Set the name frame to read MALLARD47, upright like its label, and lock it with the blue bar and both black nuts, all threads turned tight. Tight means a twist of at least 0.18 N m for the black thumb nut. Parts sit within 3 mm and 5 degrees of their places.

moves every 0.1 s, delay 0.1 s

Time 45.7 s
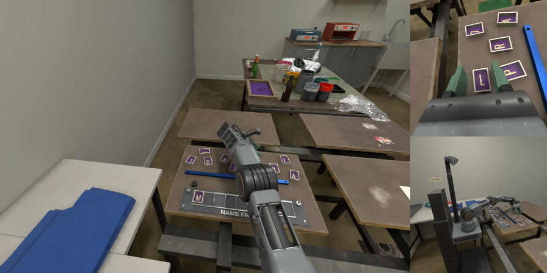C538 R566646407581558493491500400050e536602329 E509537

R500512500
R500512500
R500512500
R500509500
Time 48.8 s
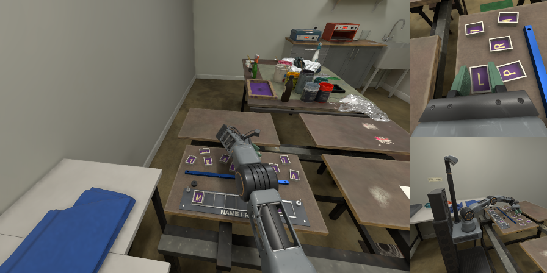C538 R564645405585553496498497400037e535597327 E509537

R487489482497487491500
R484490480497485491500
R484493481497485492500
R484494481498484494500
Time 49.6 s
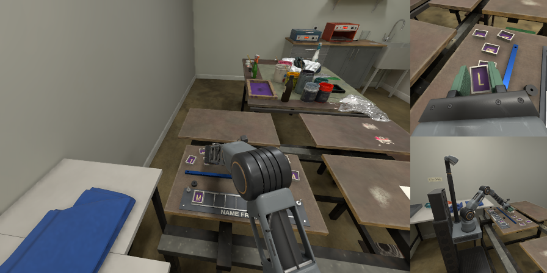C538 R550640389585537537544489411037e528568309 E509537

R482498481500482499500
R482499480499482500500
R481500480499483501500
R481501480499483502500
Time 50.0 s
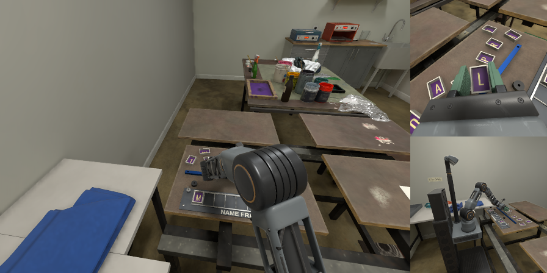C538 R543640381574538556564489424037e527559299 E509537

R480502480499482503500
R480503479498482503500
R480504479498483504500
R480505479497483505500
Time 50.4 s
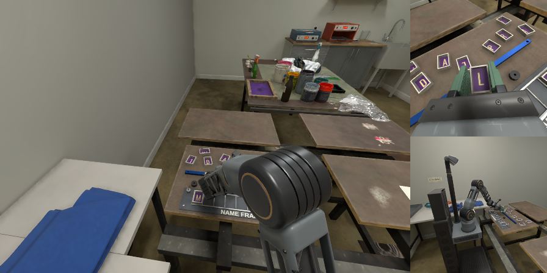C538 R534641372555542572582491443037e529553289 E509537

R479505478497483505500
R478506477496483505500
R478508477495484505500
R479509477495484505500
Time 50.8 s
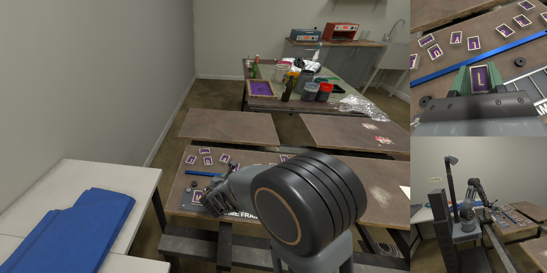C538 R524644362532550581594495466037e531548280 E509537

R479509477494484505500
R482508480494487505500
R487507486496491503500
R493505493498496501500
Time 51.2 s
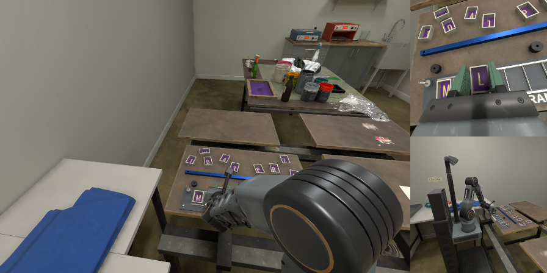C538 R517647354513557581599499485037e533546275 E509537

R498501498499499501500
hold
hold
hold
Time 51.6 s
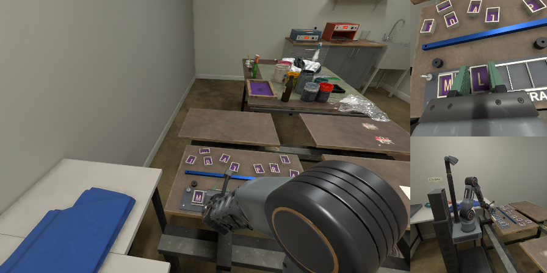C538 R516647353512558581599500486037e533546275 E509537

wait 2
R499502499500499499500
R499504499
R499506499
R500507499
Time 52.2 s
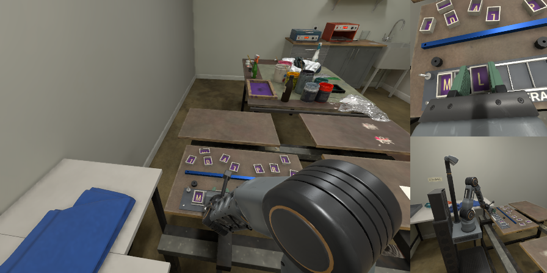C538 R516649353511558581599499487037e532547276 E509537

R500506499
R500505500
R500505500
R500505500
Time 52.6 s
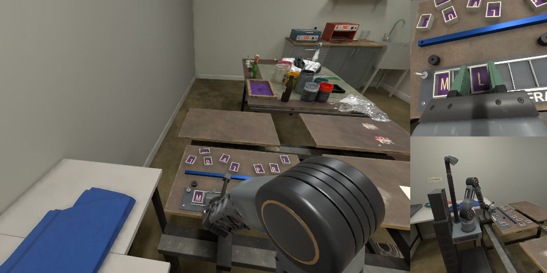C538 R516651353511558581599499487037e531548278 E509537

hold
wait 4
R500500500500500500510
R500500500500500500509
hold
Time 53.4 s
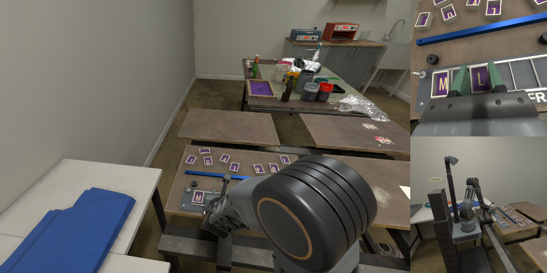C538 R516652353511558581599499487038e530548279 E509537

hold
hold
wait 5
R500497500
R500494500
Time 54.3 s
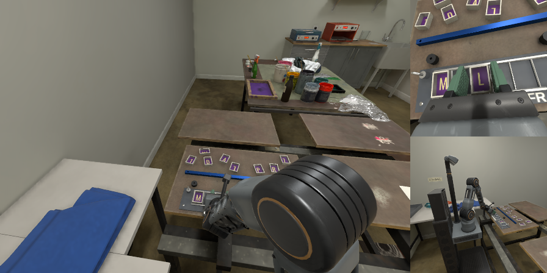C538 R516652352511558581599499487046e530548278 E509537

R500491500
R501488501500499500517
R502486508497498500500
R503486517493496499500
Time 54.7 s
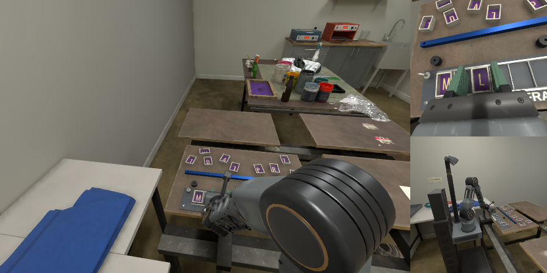C538 R516648353511559580599499488046e534546274 E509537

R504488527490492499500
R505490533489488500500
R505492535490485502500
R504494533492484502500
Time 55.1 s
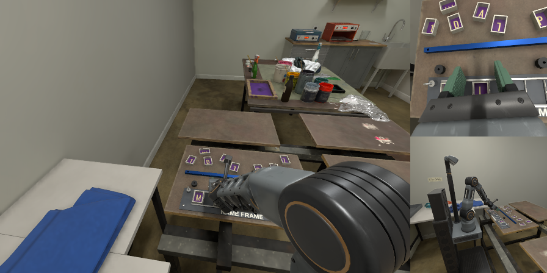C538 R518643365500570572600498502063e538546276 E509537

R504496531494483502500
R504498530495482502500
R504499528495482501500
R503500527496482501500
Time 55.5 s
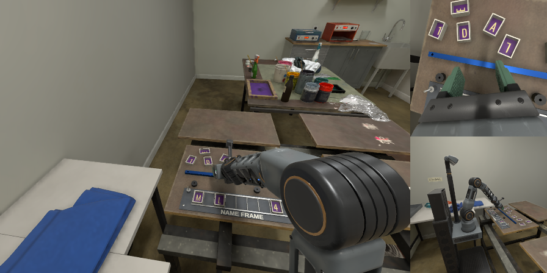C538 R520642378481576562596502527063e541549285 E509537

R503501526497482502500
R503501525499482503500
R502502524501482503500
R502502523502482504500
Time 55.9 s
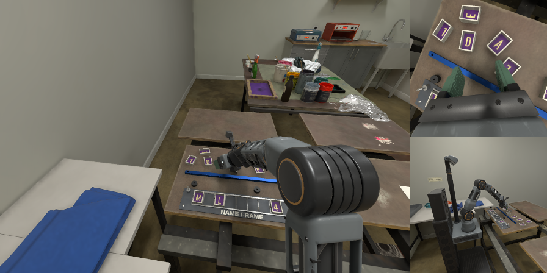C538 R521642389463577552585506552063e544555296 E509537

R502503522504482505500
R503503521505483505500
R503504520506484505500
R502504519507484505500
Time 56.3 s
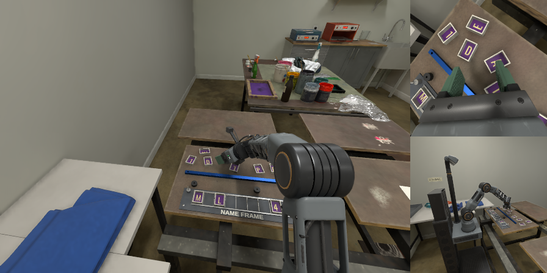C538 R522644399445571544568507573063e548563307 E509537

R502504519508485506500
R502504518509486506500
R502504514508488505500
R501503509506492503500
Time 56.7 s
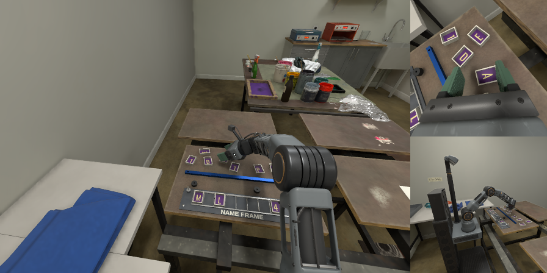C538 R523646407431561538550502587063e551573315 E509537

R501502504503496502500
hold
R500500500
hold
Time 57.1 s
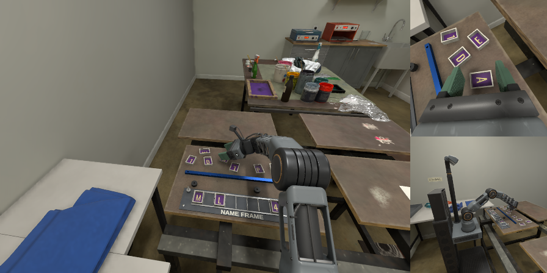C538 R523646408427558536545500590063e552575317 E509537

hold
hold
R499504500
R499508500
R499512500
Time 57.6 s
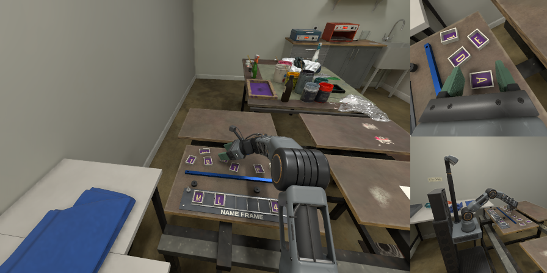C538 R523648408427558536545500589063e552576317 E509537

R500513500
R500512500
R500508500
R500504500
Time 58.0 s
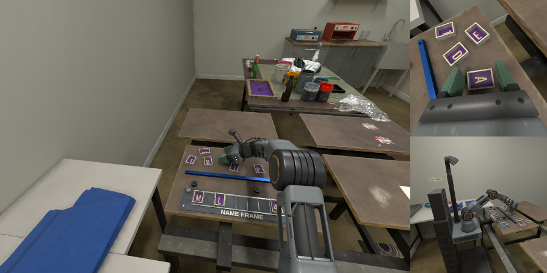C538 R523653408427558536545500589063e552578319 E509537

hold
hold
R500500499500500500497
R500500500500500500497
hold
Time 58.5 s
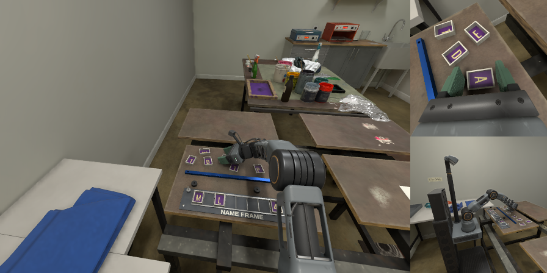C538 R523653408427558536545500589060e552578319 E509537

R500500500500500500497
hold
R500499500500500500497
hold
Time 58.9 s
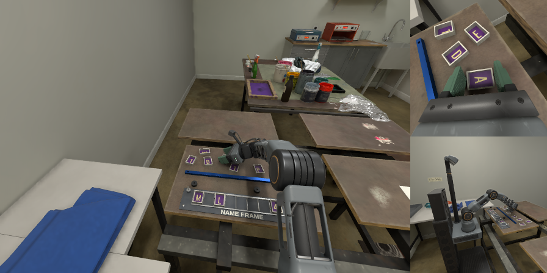C538 R523653408427558536545500589054e552578319 E509537

R500500500500500500497
hold
R500500500500500500497
hold
R500500500500500500497
R500500500500500500497
R500500500500500500497
R500500500500500500497
R500500500500500500497
R500500500500500500497
R500500500500500500497
R500498500500500500497
R500494500500500500497
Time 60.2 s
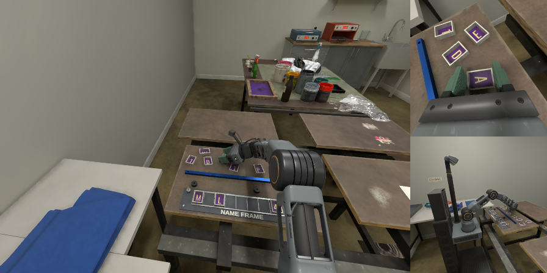C538 R523653408427558536545500589053e552578319 E509537

R500490500500500500497
R500488498500500500497
R497485491500498500497
R493484481500497500497
